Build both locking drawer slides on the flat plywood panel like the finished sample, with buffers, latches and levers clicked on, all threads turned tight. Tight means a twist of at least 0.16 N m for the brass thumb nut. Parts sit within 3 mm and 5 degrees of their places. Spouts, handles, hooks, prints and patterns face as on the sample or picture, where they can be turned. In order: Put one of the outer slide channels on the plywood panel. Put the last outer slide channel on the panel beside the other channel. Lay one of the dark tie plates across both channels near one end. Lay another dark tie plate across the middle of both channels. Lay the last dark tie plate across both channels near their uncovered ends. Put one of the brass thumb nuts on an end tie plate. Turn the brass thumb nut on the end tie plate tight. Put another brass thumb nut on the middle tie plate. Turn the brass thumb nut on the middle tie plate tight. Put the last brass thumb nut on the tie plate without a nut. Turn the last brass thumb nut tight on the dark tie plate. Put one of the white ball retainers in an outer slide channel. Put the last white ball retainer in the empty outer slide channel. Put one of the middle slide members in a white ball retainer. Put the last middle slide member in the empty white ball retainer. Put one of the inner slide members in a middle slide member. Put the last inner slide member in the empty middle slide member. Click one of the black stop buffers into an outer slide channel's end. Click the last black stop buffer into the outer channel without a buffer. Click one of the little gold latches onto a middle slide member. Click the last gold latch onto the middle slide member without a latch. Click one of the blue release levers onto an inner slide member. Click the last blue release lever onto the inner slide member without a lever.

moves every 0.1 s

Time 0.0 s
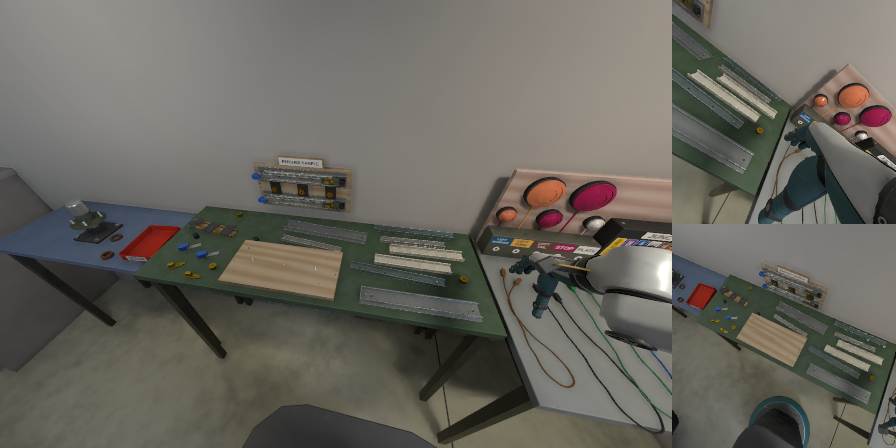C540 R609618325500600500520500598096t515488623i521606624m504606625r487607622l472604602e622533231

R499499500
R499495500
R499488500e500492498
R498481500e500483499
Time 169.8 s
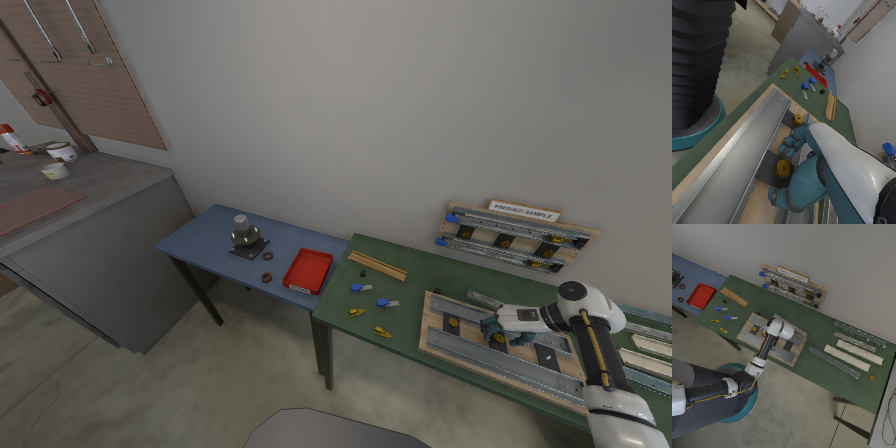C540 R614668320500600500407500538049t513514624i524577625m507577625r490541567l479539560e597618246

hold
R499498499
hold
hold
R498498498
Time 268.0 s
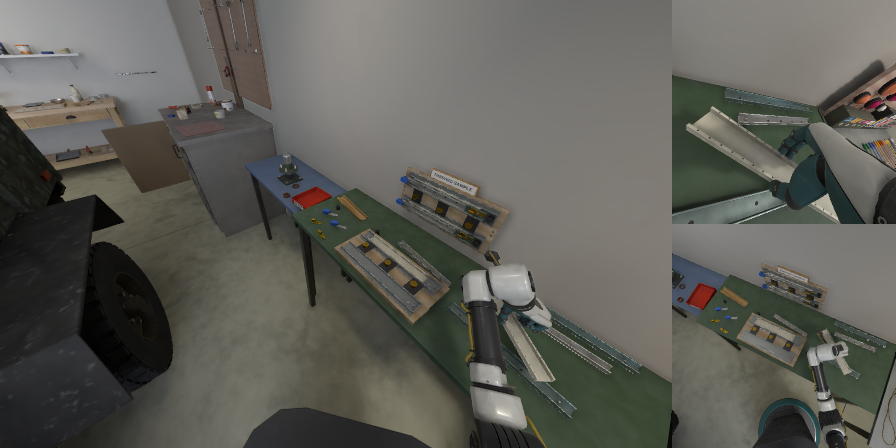C540 R621656327500600500600500498036t514522624i523573625m506573625r490543556l478542551e566632256

B501500543
B501500553
B501500562
B501499569
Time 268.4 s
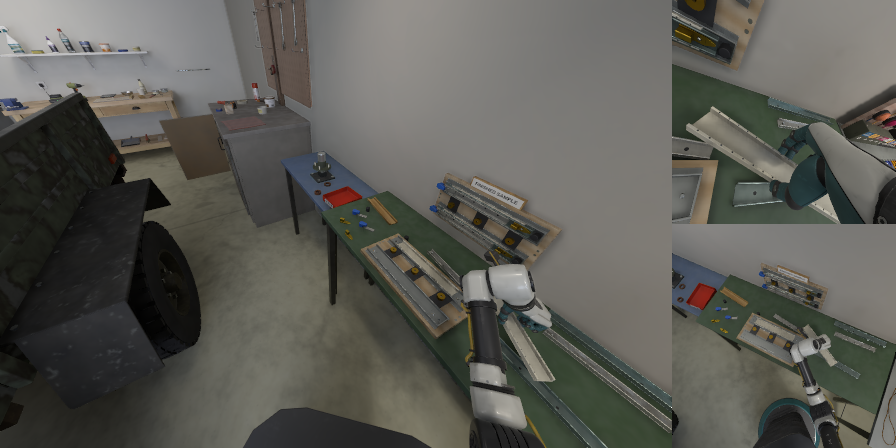C540 R621656327500600500600500498036t514522624i523573625m506573625r490543556l478542551e566632255

B501499575
B501500578
B501500577
B501500576
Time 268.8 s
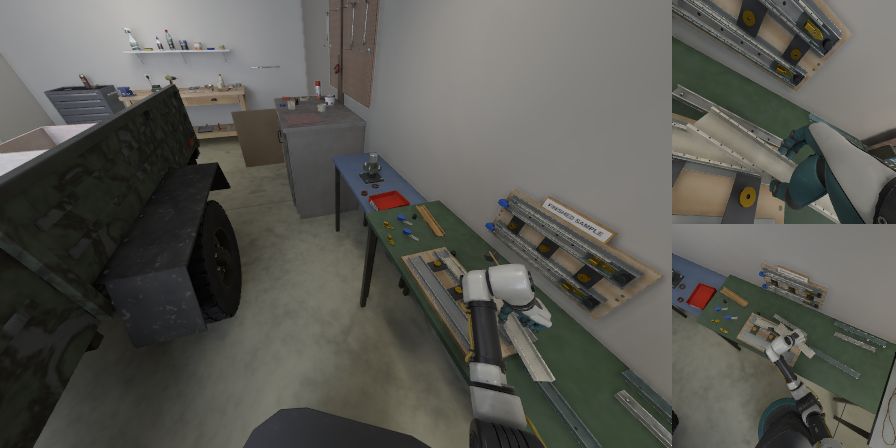C540 R621656327500600500600500498036t514522624i523573625m506573625r490543556l478542551e565632256

B501500573
B501500568
B501500560
B501500548
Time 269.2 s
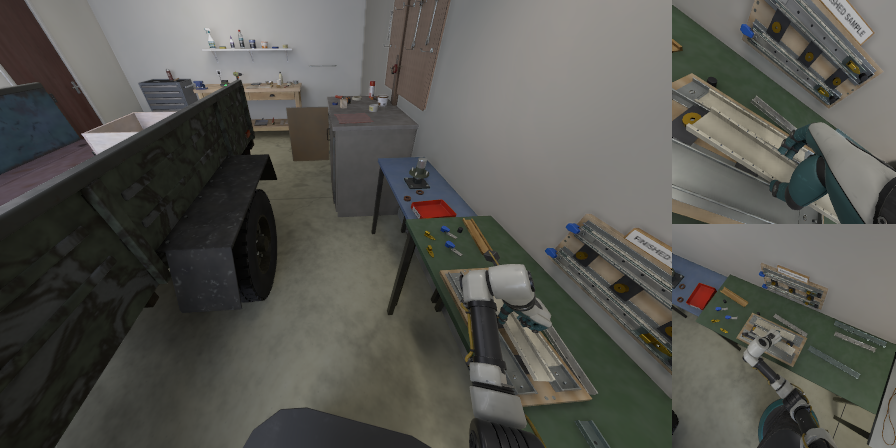C540 R621656326500600500600500498036t514522624i523573625m506573625r490543556l478542551e565632256

B501500539
B500499526
B500500513
hold
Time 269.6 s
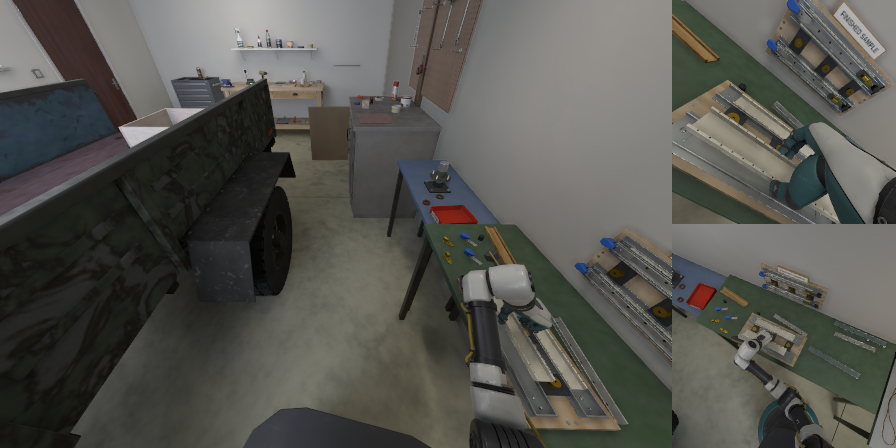C540 R621656326500600500600500498036t514522624i523573625m506573625r490543556l478542551e565632256

hold
hold
hold
R499498500500500502500
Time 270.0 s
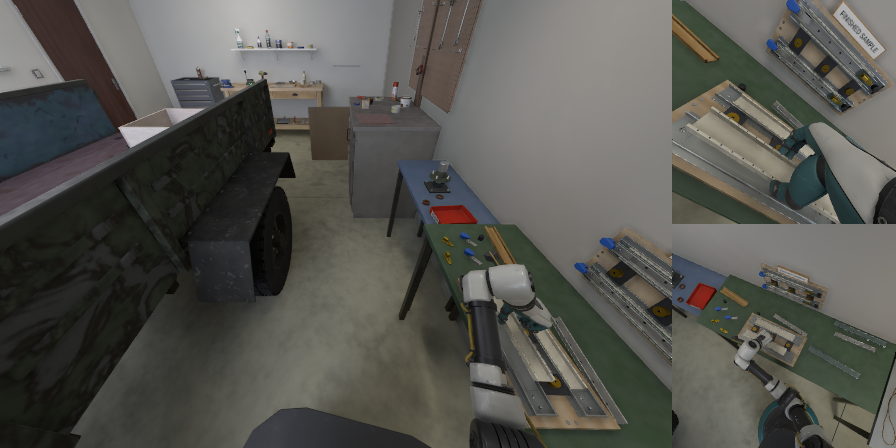C540 R621656327500600500600500498036t514522624i523573625m506573625r490543556l478542551e565632256

R498498500501500505500
R497498500501499509500
R496501499501499512500
R497509499501500511500
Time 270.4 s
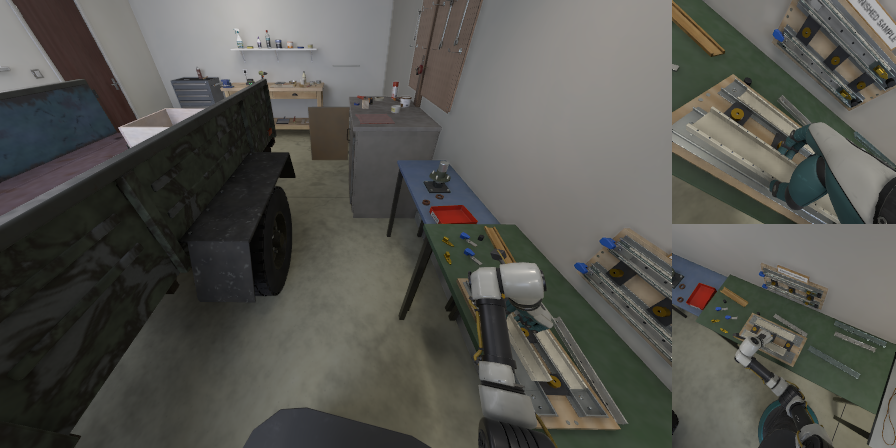C540 R620657327488599501599512499036t514522624i523573625m506573625r490543556l478542551e569631256

R497516499501500508500
R498518500
R498514500
R499512499500500500500
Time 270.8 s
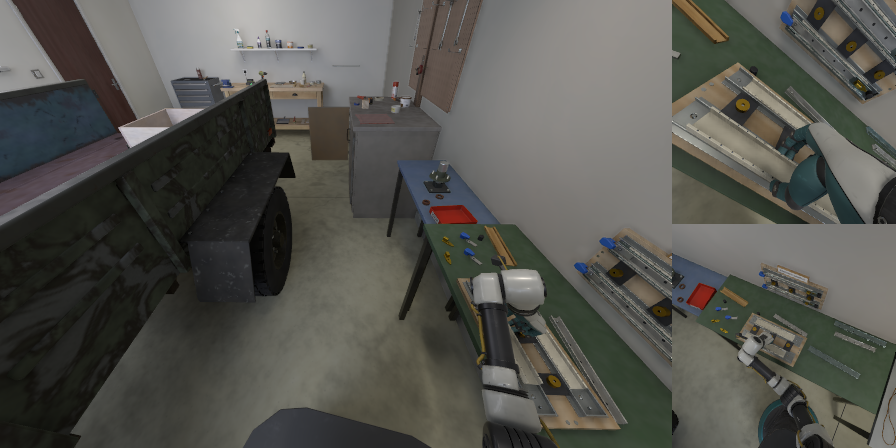C540 R619664327483598501598517499036t514522624i523573625m506573625r490543556l478542551e570631255

R500509499
R502505499
R503502500
R504499499500500499500
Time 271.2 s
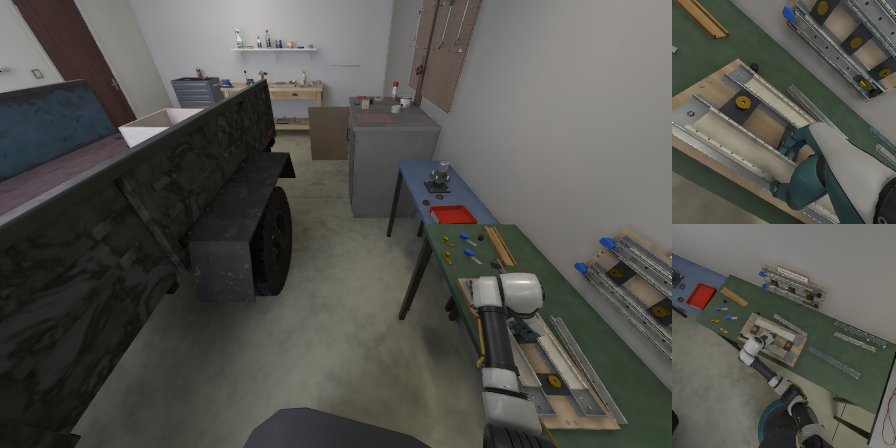C540 R620666327483598501598517499036t514521624i523572625m506572625r490543556l478542551e570632255

R503499499500500497500
R501500499500500493500
R498501500500500490500i499479494
R497502499500500489500
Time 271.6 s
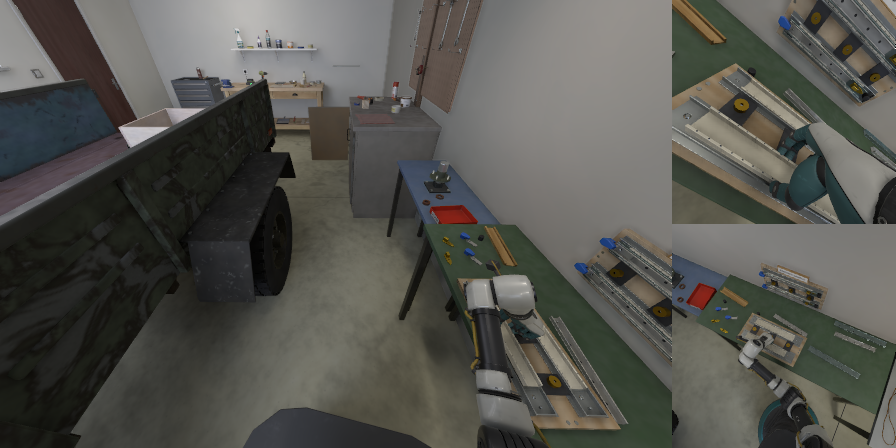C540 R621667327490600501600510499036t514521624i523572625m506572625r490543556l478542551e568632254

R496502499500500490500
R496501499500500493500
R496501500
hold
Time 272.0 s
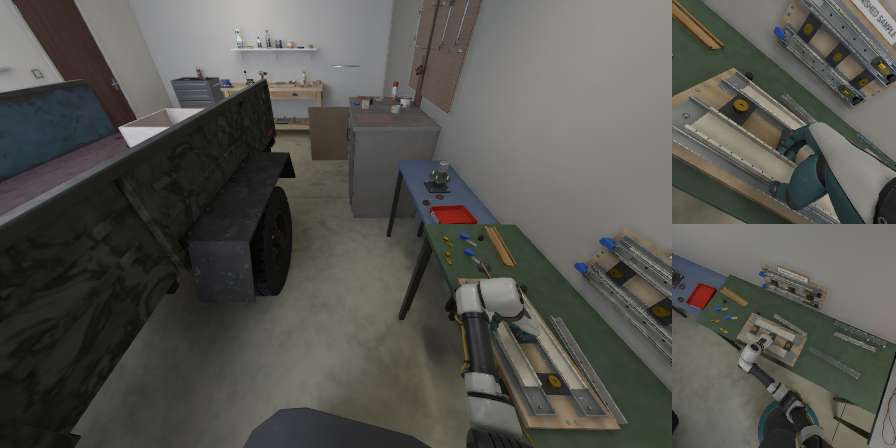C540 R620667327500600501600500499036t515521624i524572625m506572625r490543556l478542551e564634254

hold
Rt503534488i498484496m499484494
Rt501512498i499495499m500494499
Rt500499500i500501500m500501500
Rt500497500i500503500m500503500
Rt500496499i500505500m500505500
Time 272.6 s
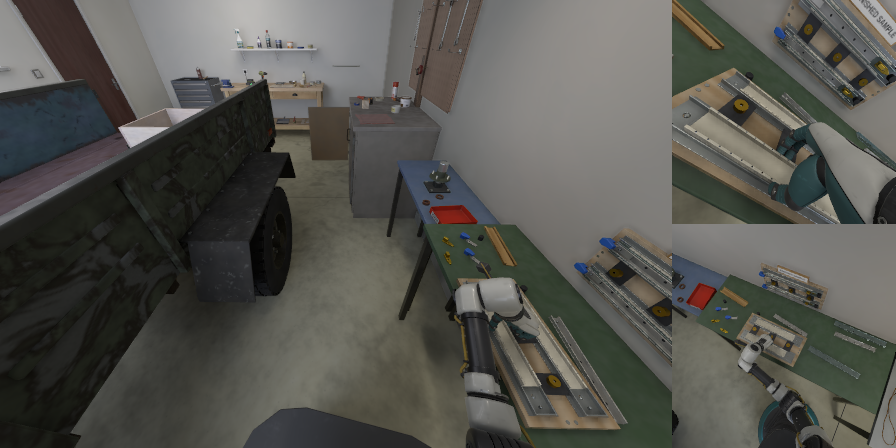C540 R620667327500600501600500499040t515518625i524574625m506573625r490543556l478542551e564634254

Rt500493499i500508500m500508500r500498503l500499504
Rt500495500i500505500m500508501r500497504l500499503
Rt500499500i500501500m500506500r500498506l501498506
R499498499m500505501l500500503
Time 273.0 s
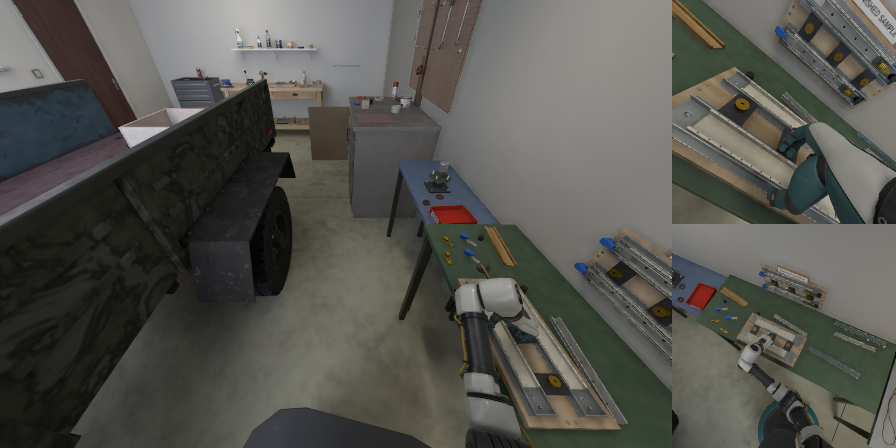C540 R620668327500600501600500499052t514513624i524580625m506579625r490541559l478541554e563634253

R499493499r500500503l500500503
R500485499r500500502l500500502
R499476500m500499500r500500502
R499471500t500501501m500496500r500500502
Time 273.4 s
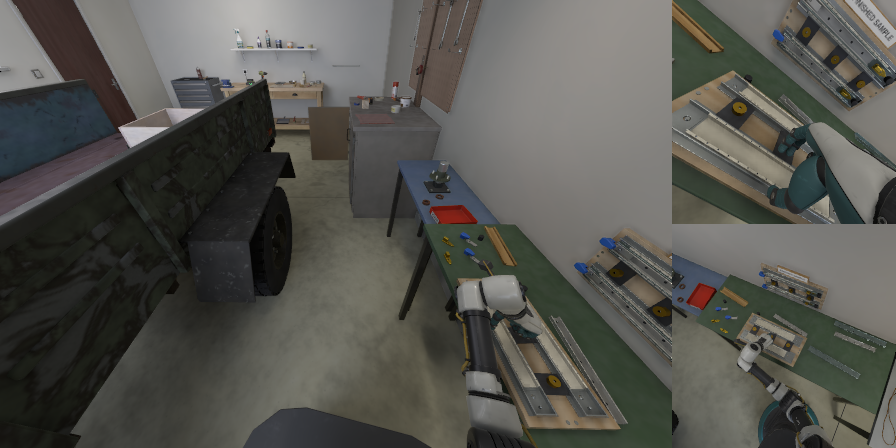C540 R620665327500600501600500499051t515514624i524578625m506583626r490540563l478540558e564634254

R498474500r500500502l501500501
R499482499r500500502
R499490499
Rl500499501
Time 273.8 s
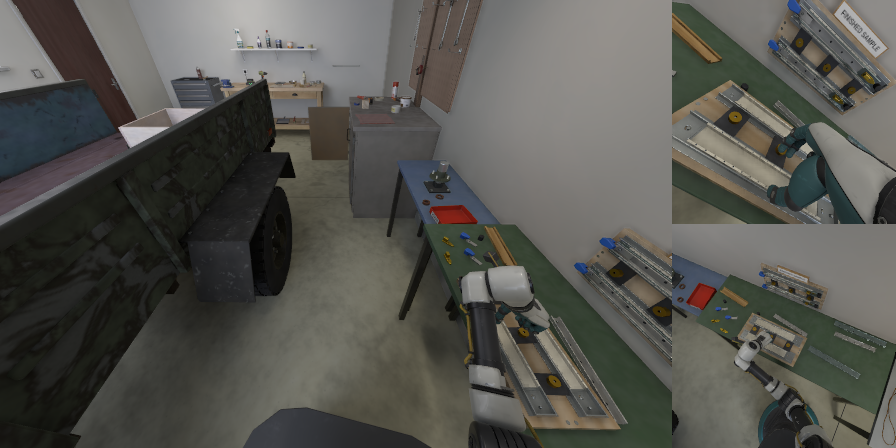C540 R620656327500600501600500499048t515515625i524578625m506579625r490540566l479540559e565633256

hold
hold
R498498494500494500500t500503499i500499500m500498499
R497498487499487500500t501510499i499496500m500495499r500500498l500500499
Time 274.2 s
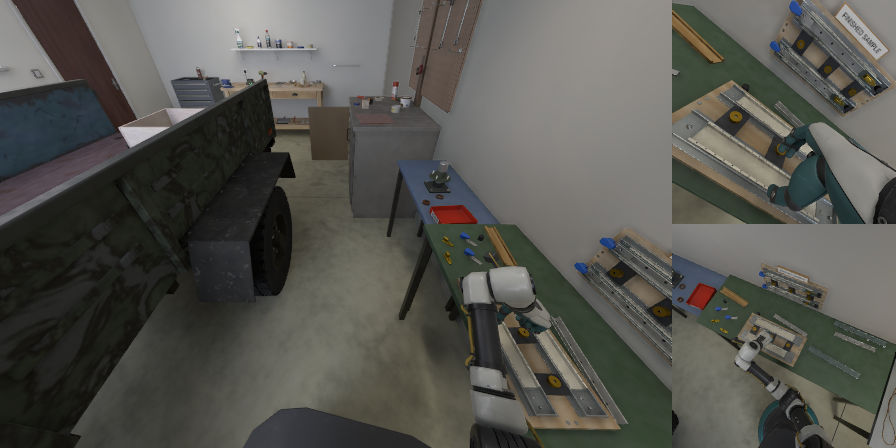C540 R620656325500600501600500504046t515517624i524578625m506578625r490540566l479539560e565633255

R497499477499477500500t500504499i500498500m500498499r500500499l501500500
R497499470500469500500t501510499i499495500m500495500r500500498l500501498
R497498468500467499500t500496500i500500501m500501500r500500501l500500501
R496497471500470499500m500501501
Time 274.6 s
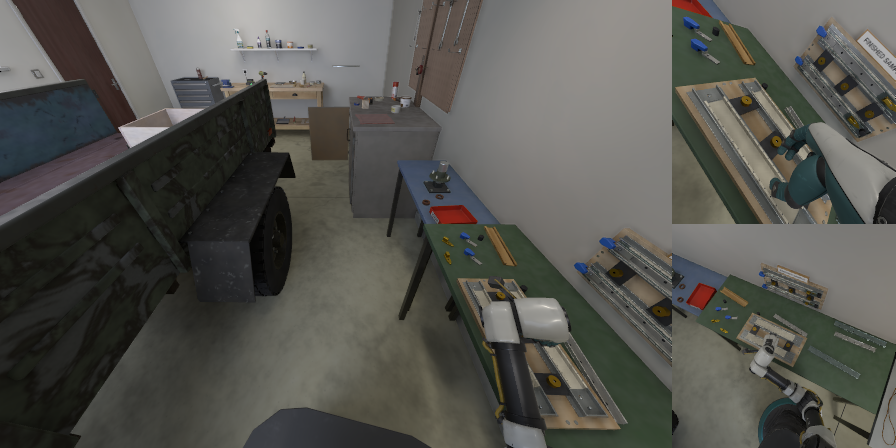C540 R619656315500600500591500542037t515523624i523575626m506574625r490540565l478539559e572636235

R496498480500479500500i500502500
R496498488500487500500
R497499495500494500500
R498499499
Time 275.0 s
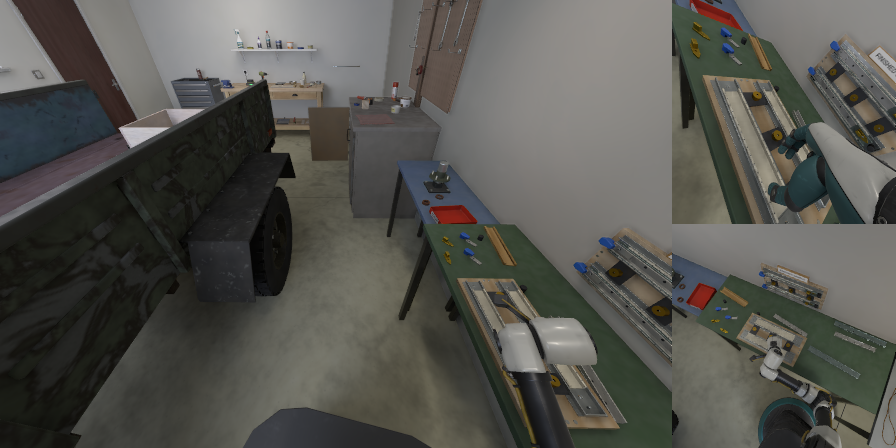C540 R618656311500600500583499556043t515518624i523576625m506576625r490540566l478539560e580634222

hold
hold
hold
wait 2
R499498501
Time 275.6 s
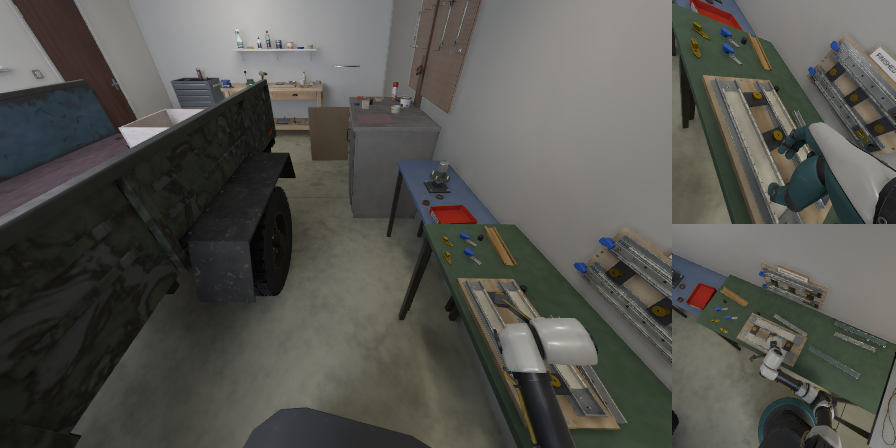C540 R618656310500600500583500556043t515518624i523576625m506576625r490540566l478539560e580634222

hold
hold
hold
B500500497
B501500489
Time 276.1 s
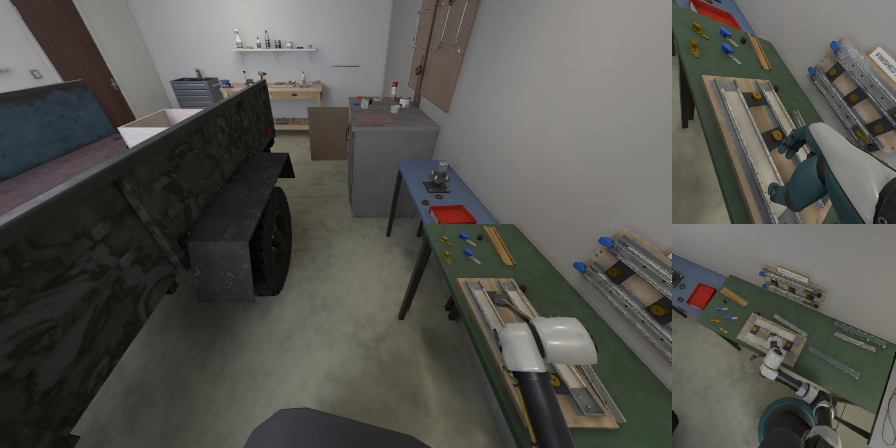C540 R618656311500600500583500556043t515518624i523576625m506576625r490540566l478539560e580634223

B501501477
B502501464
R499499500500499500500 B503501452
B504501442
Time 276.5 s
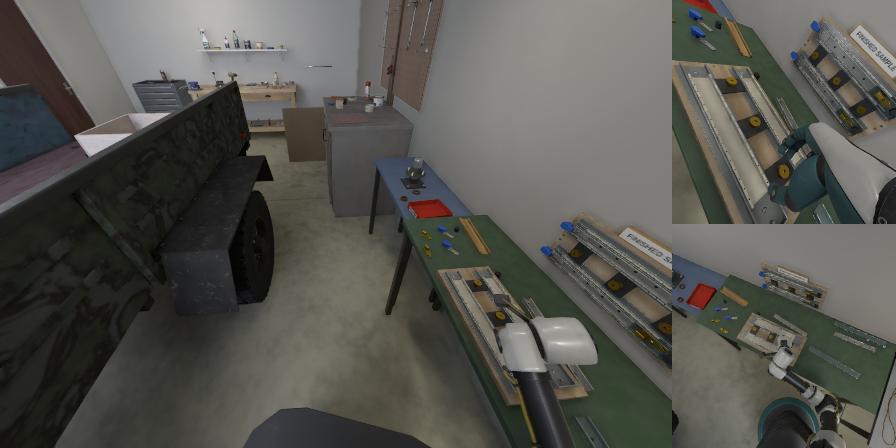C540 R618656311500600500583500556043t515518624i523576625m506576625r490540566l478539560e580634222

B504502434
B504502429
R498498500 B504502424
B505502422
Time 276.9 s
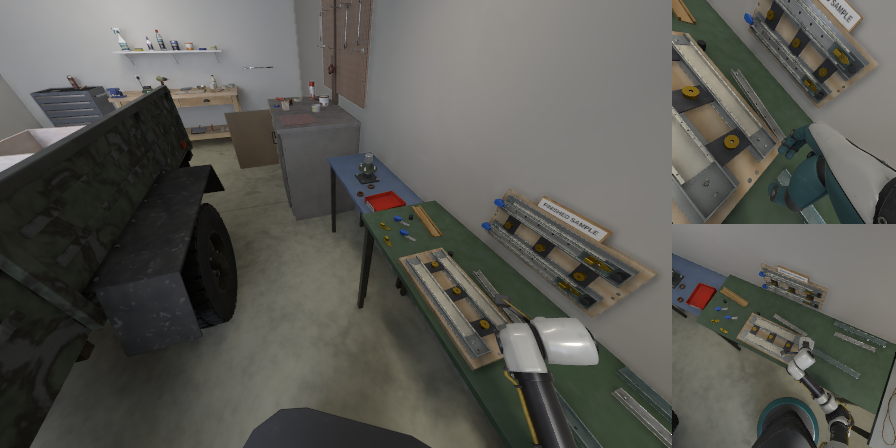C540 R618656311500600500582500557043t515518624i523576625m506576625r490540566l478539560e580634222

B505502423
B505502425
B504501431
B504501437
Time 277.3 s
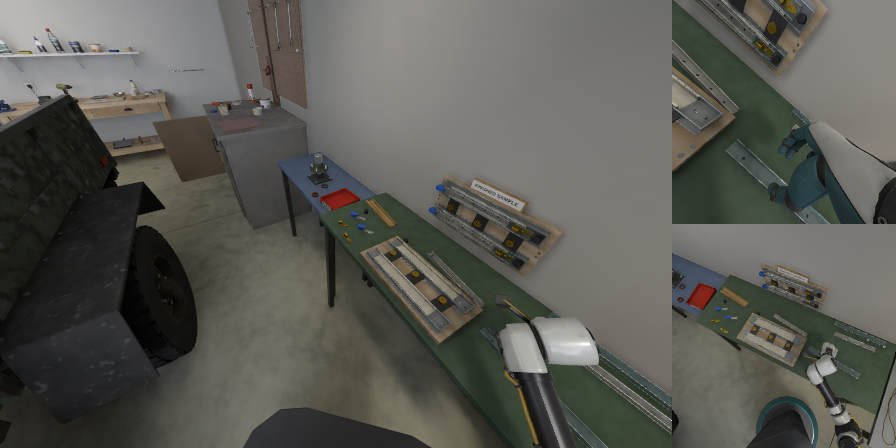C540 R618656311500600500582500557043t515518624i523576625m506576625r490540566l478539560e581634224

B503501446
B502501456
B502501468
B501501480
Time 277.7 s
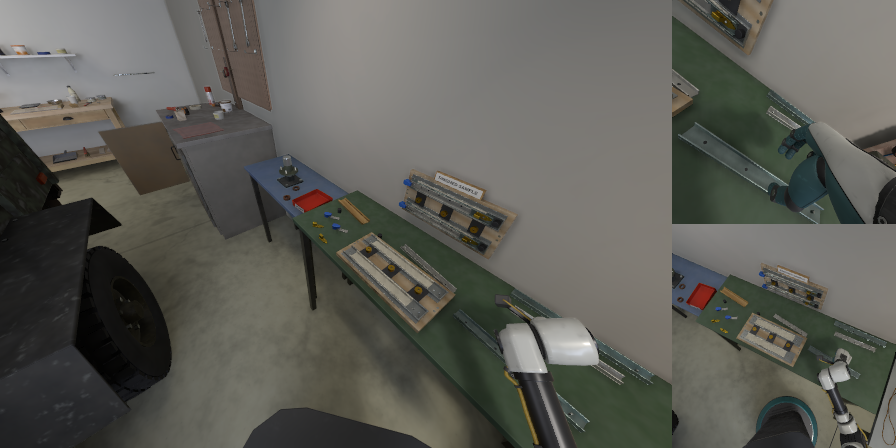C540 R618656311500600500582500557043t515518624i523576625m506576625r490540566l478539560e580634223

hold
hold
hold
hold
R499506500
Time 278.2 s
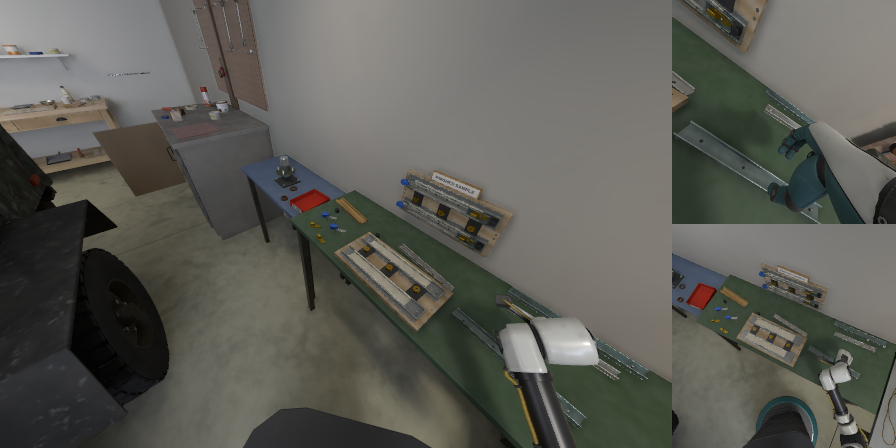C540 R618656311500600500582500557043t515518624i523576625m506576625r490540566l478539560e580634222

R498515500500501500500
R498526500
R498533500
R499533500
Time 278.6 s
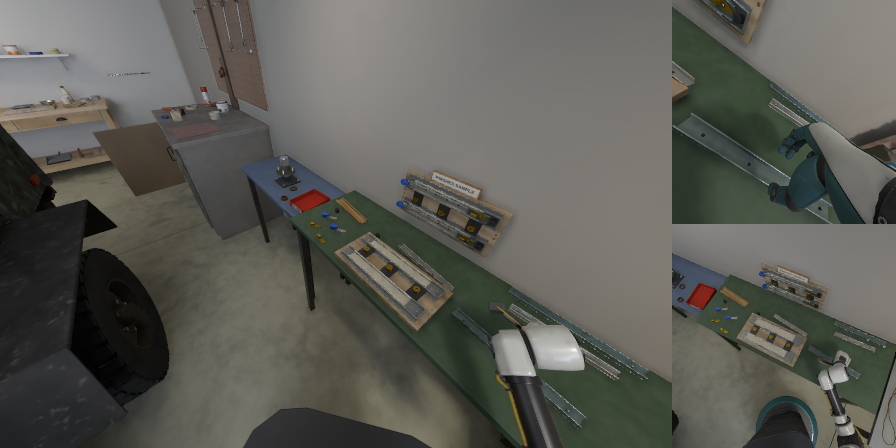C540 R618665311500600500583500556043t515518624i523576625m506576625r490540566l478539560e576636221

R499527500
R499517500
R499510500
R499504500
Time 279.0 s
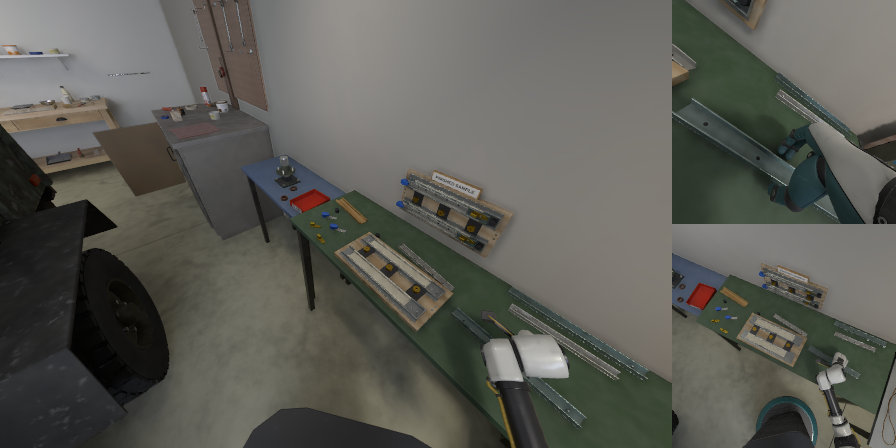C540 R618673311500600500583500556043t515518624i523576625m506576625r490540566l478539560e573637221

hold
hold
hold
Rt500505500i500495500m500495500
hold
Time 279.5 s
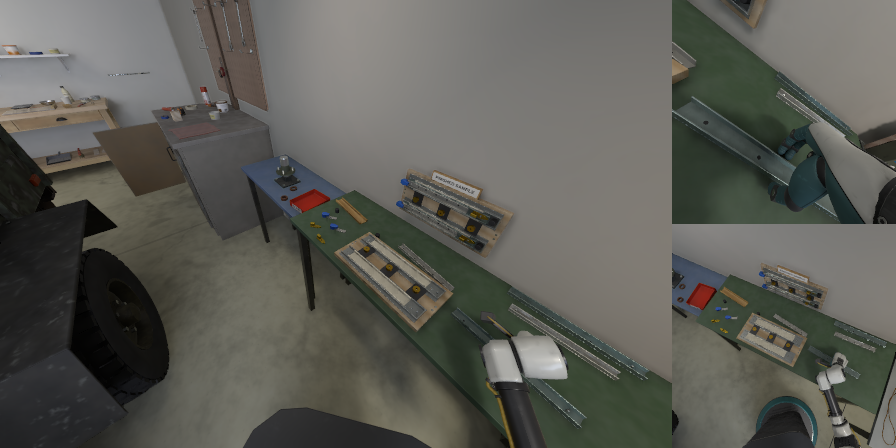C540 R618674311500600500583500556042t515518624i523575625m506575625r490540566l478539560e573637220

Rm500495500
Rt500504500i500495500m500495500
Ri500495500m500495500
Rt500503500i500495500m500495500
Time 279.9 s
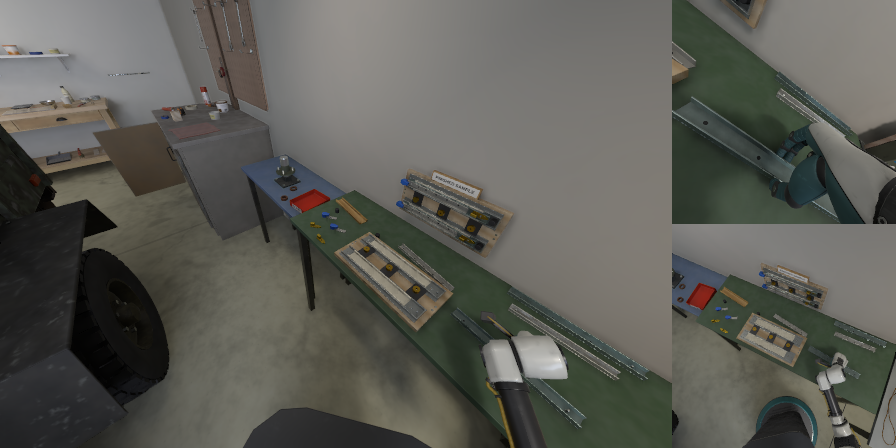C540 R618674311500600500583500556031t515523624i523569626m506569626r490540566l478539560e573637220

Rt500506499i500497499m500496498l501500499
Rt502523494i499490497m500489496r500500498l501501498
Rt504538485i498483494m499483492r500500497l501500497
Rt505542481i498480493m499480491
Rt505542480i497478492m499478490r500500497l500500497
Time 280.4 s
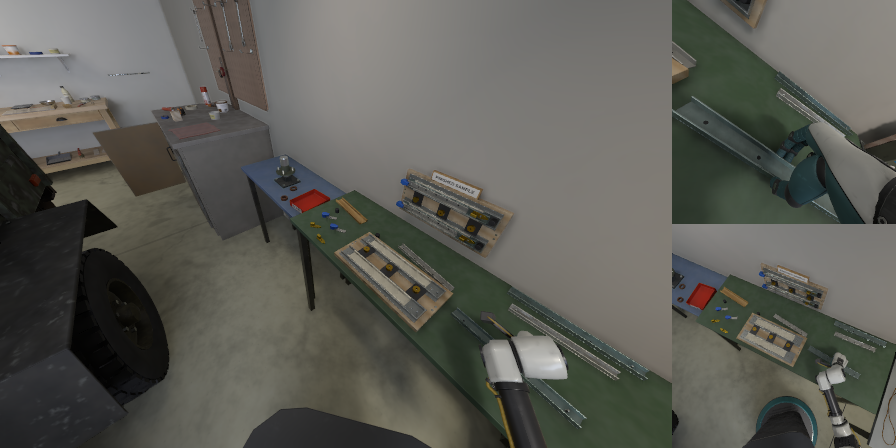C540 R618674310500600500583500556026t516526624i524567625m507567625r490540563l479539557e573637220

Rt505541481r500500497
R499494500m498478490l501501498
R499488500r500500497l501501498
R499475501
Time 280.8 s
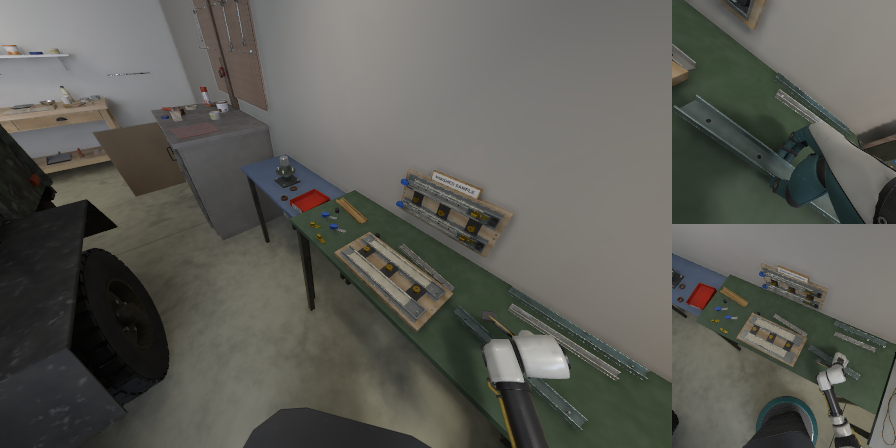C540 R618673310500600500583500556026t516526624i522568625m506567625r490540561l479540555e573637220

R499463501r500500497l500500498
R502457503500503500500
R506462507500507500500r500501498l500500498
R512473513500514500500
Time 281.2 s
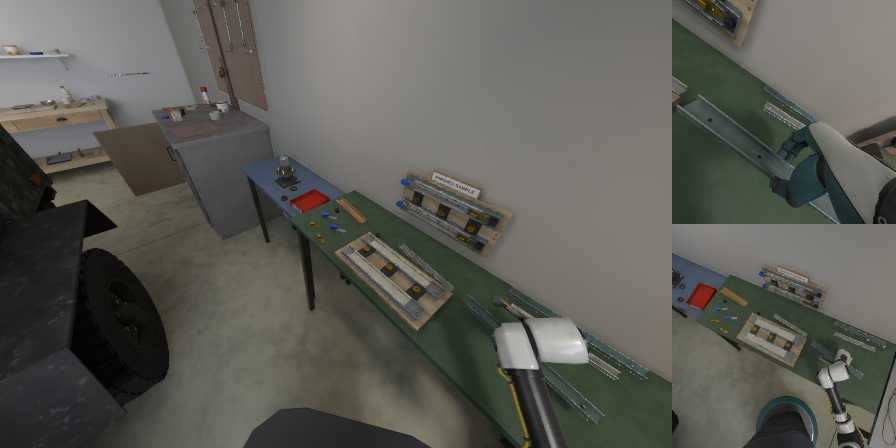C540 R619659312500600500585500553026t516526624i522568625m505567625r491540558l479540552e578635224

R518486519499520500500
R521494522499523500500t503541480r499501499l500501499
R520497522500522500500
R516497517500518500500
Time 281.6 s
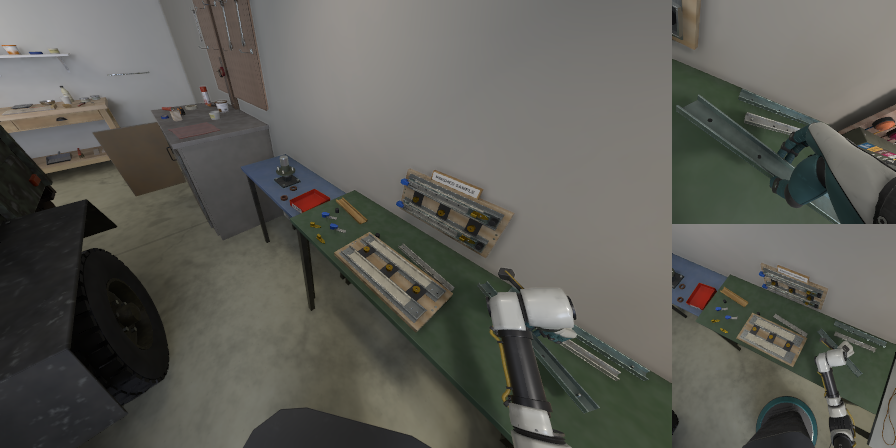C540 R628656320499600500597501524026t516526624i522568625m505567625r490542557l479541551e576634240

R510497511500512499500r500502499l500501500
R504497505500507499500
hold
R500497499
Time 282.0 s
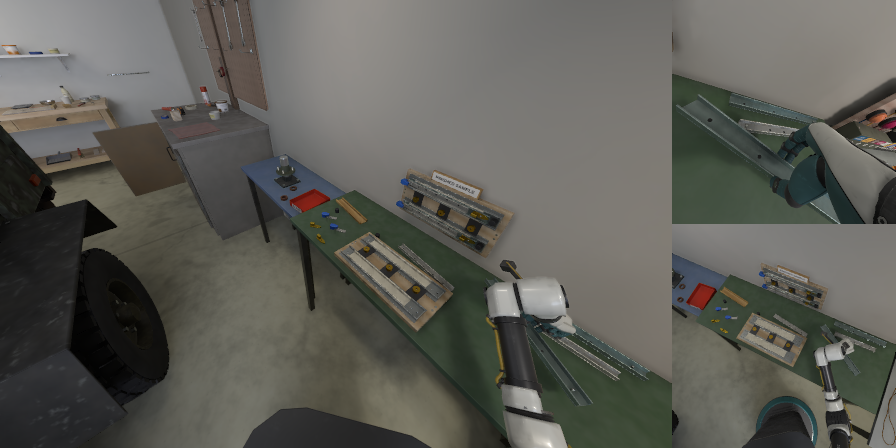C540 R630656322500600500599500515026t516526624i522568625m505567625r490543556l478542551e575632247

hold
hold
hold
Rt502541481m500479491
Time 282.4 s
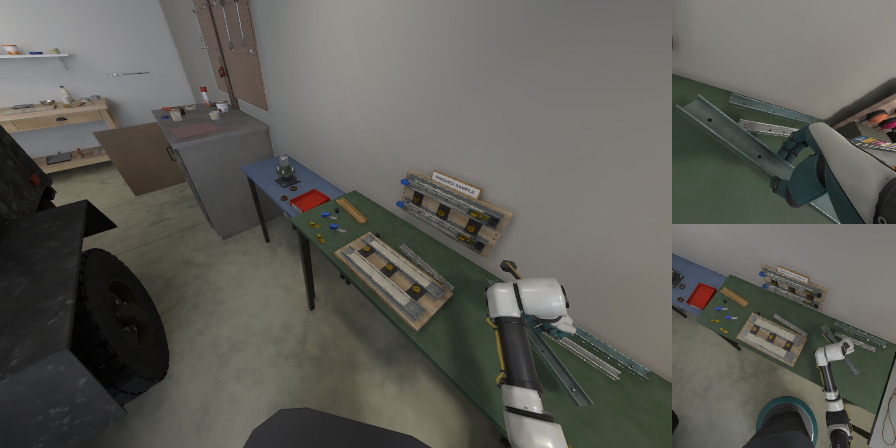C540 R630656322500600500599500515026t516526624i522568625m505567625r490543556l478542551e575632247

R499497498
hold
hold
hold
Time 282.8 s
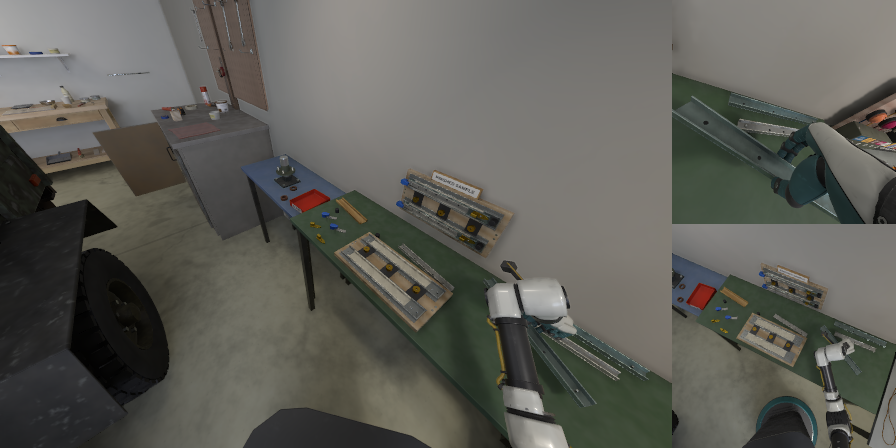C540 R630656322500600500599500515026t514526624i522567625m506568626r490543556l478542551e576632247

hold
B502501507
B506503521
B510505536
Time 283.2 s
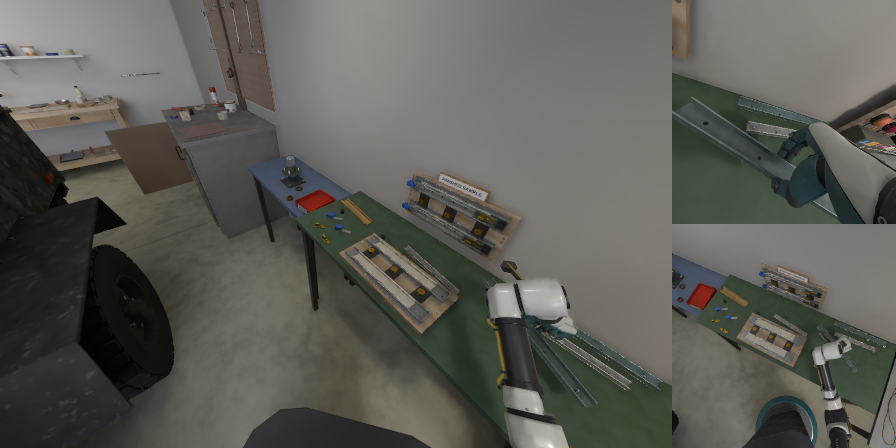C540 R630656322500600500599500515026t514526624i522567625m506568626r490543556l478542551e576632247

B514507549
R498498503 B518509560
B520510568
B520511573
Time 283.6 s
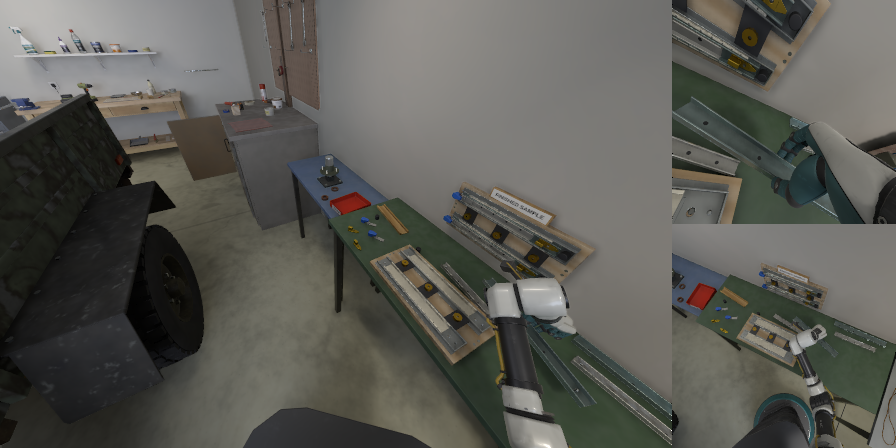C540 R630656322500600500599500515026t514526624i522567625m506568626r490543556l478542551e576632244

B520511574
B520510571
B519509566
B516509557
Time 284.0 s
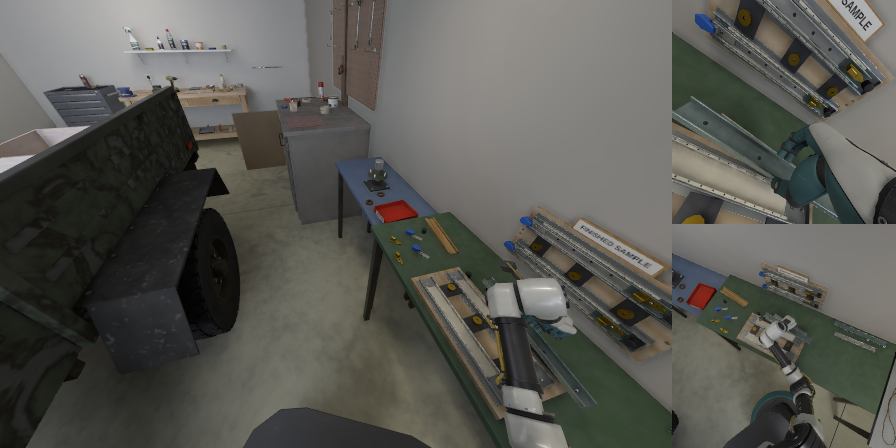C540 R630656322500600500599500515026t514526624i522567625m506568626r490543556l478542551e575632246

B513507546
B509505533
B505502518
hold
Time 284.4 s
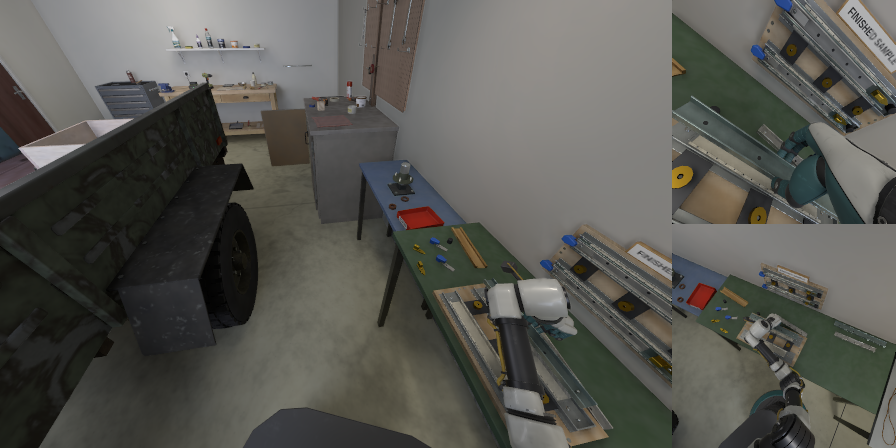C540 R630656321500600500599500515026t514526624i522567625m506568626r490543556l478542551e576632245

hold
hold
hold
Rt505541481i499478493m499477490
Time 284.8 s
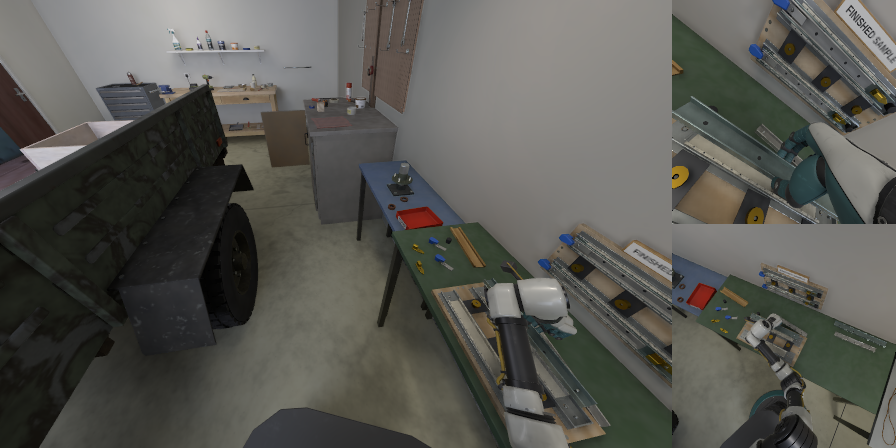C540 R630656322500600500599500515026t514526624i522567625m506568626r490543556l478542551e575632247

hold
hold
hold
hold
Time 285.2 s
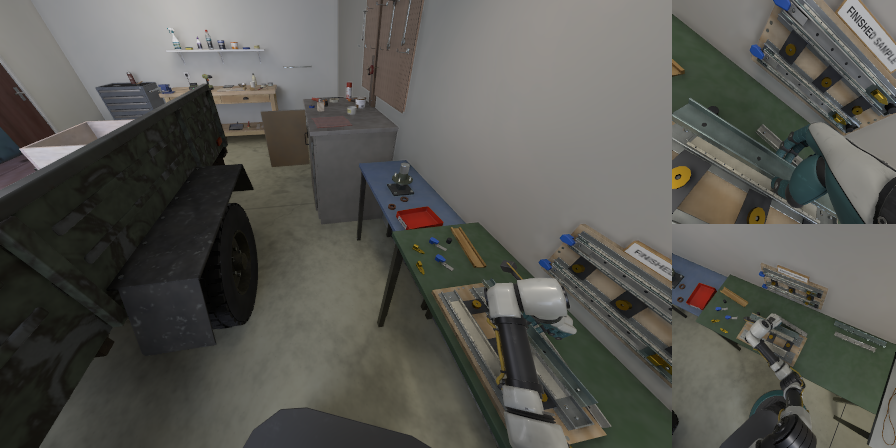C540 R630656322500600500599500515026t514526624i524567626m505568626r490543556l478542551e576632247

R498497499500500502500
R498497500499500505500
R498497500498501509500
R498499500498501511500
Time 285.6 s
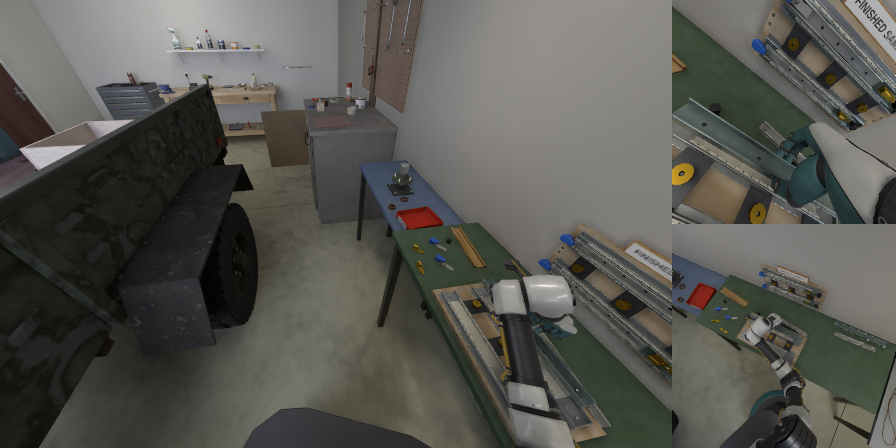C540 R629656322492600498599508514026t514526624i524567626m505568626r490543556l478542551e577631248

R498506500498501510500
R498513500499501507500t506541480m500477489
R498515500500500504500
R498512500
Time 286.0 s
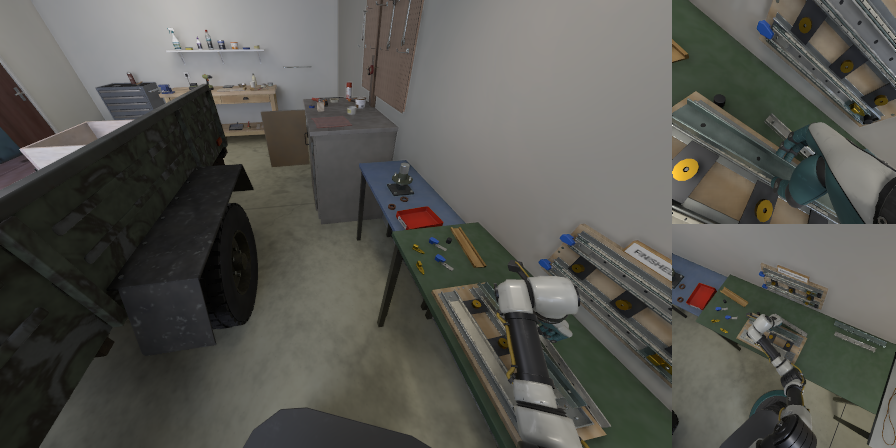C540 R629661322483599497598517514026t514526624i524567626m506568626r490543556l478542551e579630249

R499509499
R500508499
R501505499
R503501500
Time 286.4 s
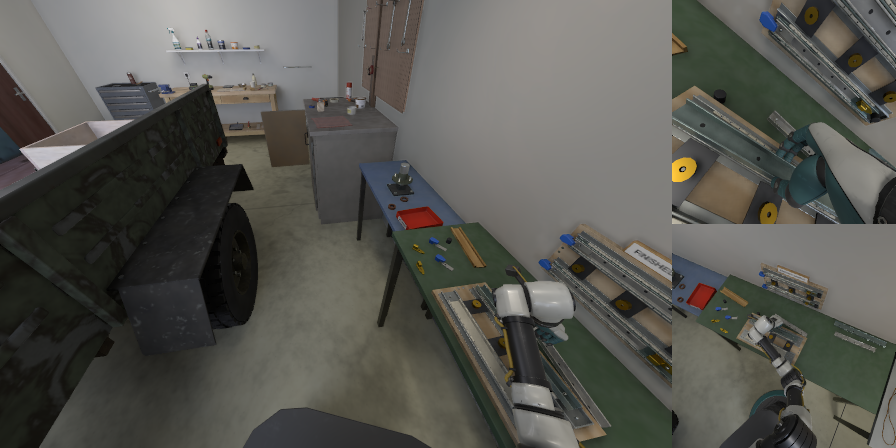C540 R629666322483598497597518514026t514526624i524567626m507568626r490543556l478542551e579630248

R503498500500500499500
R503498500500500497500
R500498499501500493500t507541480
R497499499502500490500
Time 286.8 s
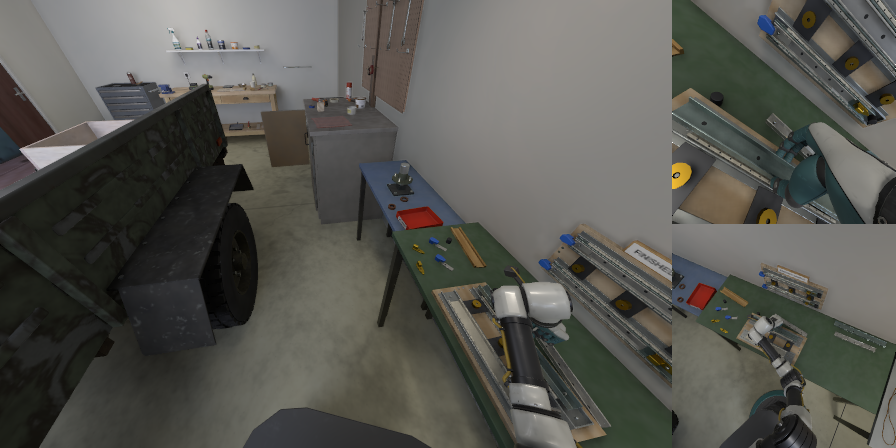C540 R630666322487599497598514514026t515526624i524567626m507567626r490543556l478542551e578630248

R495499499502500489500
R495500499502500490500
R496500499501500493500
R496499499
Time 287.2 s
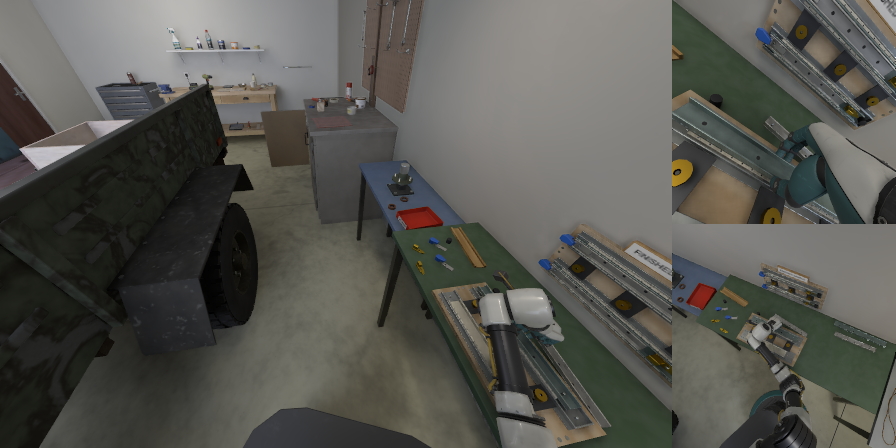C540 R630667322500600500599500514026t516526624i524567626m507567626r490543556l478542551e573633246

R497499499
hold
hold
R498500499t503523493i498489497m499488496
Rt500499500i500499500m500499500
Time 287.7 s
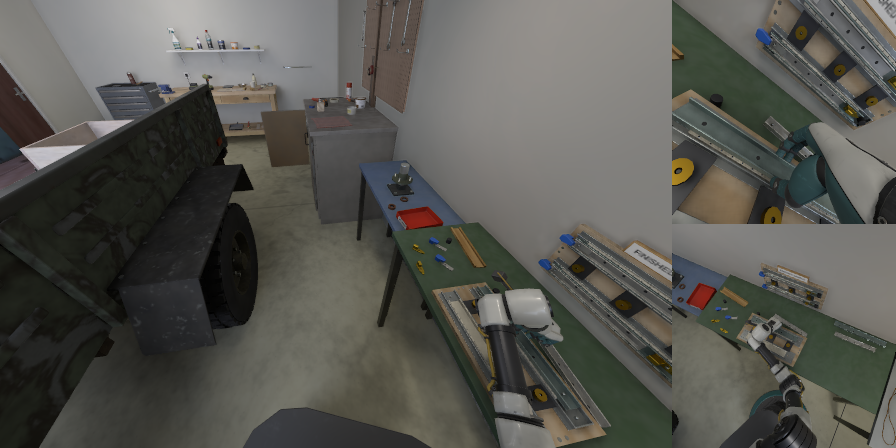C540 R629667322501600500599499514027t516526624i524567626m507568626r490543556l478542551e572634246

Rt500498500i500502500m500502500
Rt500496500i500504500m500504500
Rt500494500i500507500m500508500r500499502l500499501
Rt500495500m500508500r500500504l500500503
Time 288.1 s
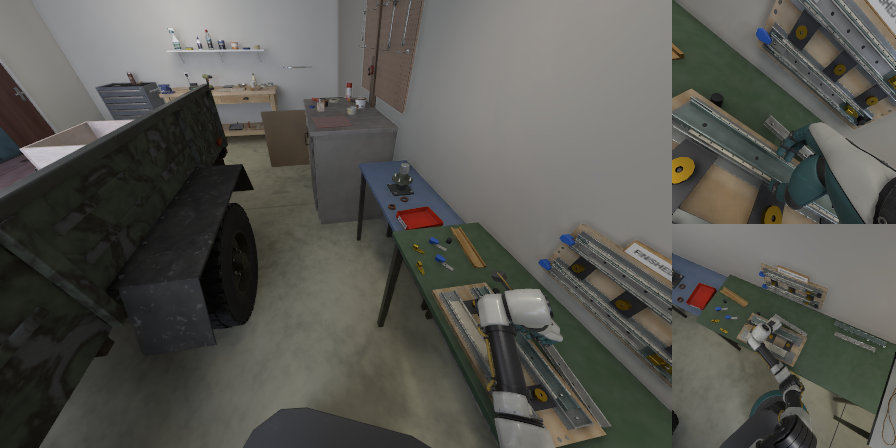C540 R629667322500600500599500514037t515520624i524573626m507571625r490543557l478541552e573634246

Ri500502500m500508500r500499504l500499503
R500499500t499500500m499503500r500497504l501498506
R500494500t500501500m499498500r500497504
R499489500m500497500r500499503l500500503
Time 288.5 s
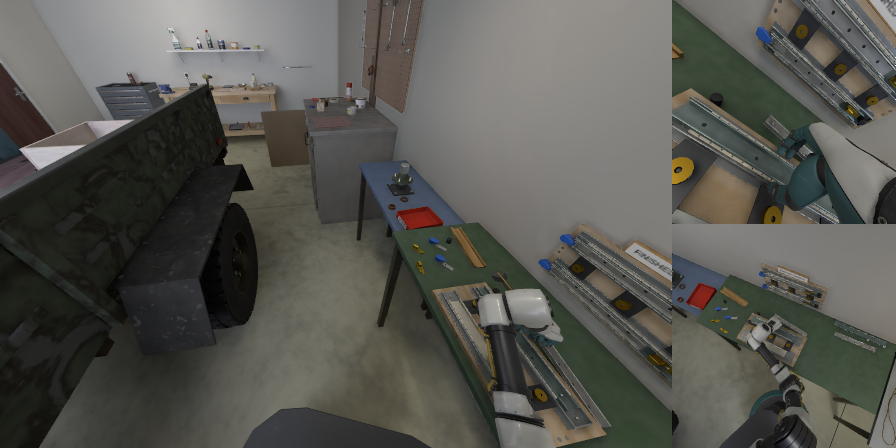C540 R629667322500600500599500514041t515519624i524574626m506576625r490540562l479540557e573634246

R499481500r500500502l500500502
R499474500r500500502
R499473500r500500502
R499479499r500500502
